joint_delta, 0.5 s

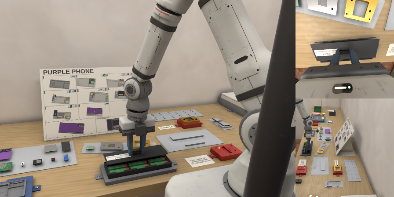R joints -33 26 131 -1 22 33, 386 208 863, 1 -1 -100, 2 -100 1, 31. Torso joints 502. Camera -317 445 1299, 89 -34 -32, -34 -94 5

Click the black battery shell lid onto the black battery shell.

R490504522498474512490
